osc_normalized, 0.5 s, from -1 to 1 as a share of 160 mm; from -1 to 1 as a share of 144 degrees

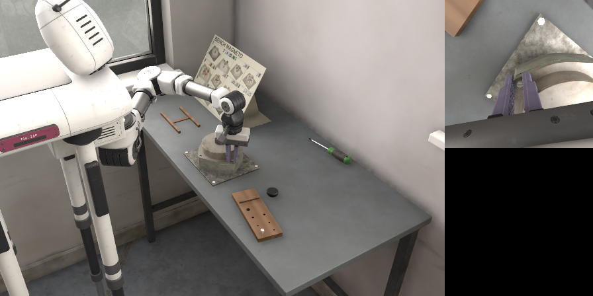R 614 -69 71, 0 0 -100, -73 69 0, 13. Base. Camera -118 -1211 1065, 42 70 -57, 85 -52 0

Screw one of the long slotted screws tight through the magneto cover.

[0.039, -0.003, -0.005, -0.003, -0.002, 0.408, 0.76, 0.000, 0.000, 0.000]
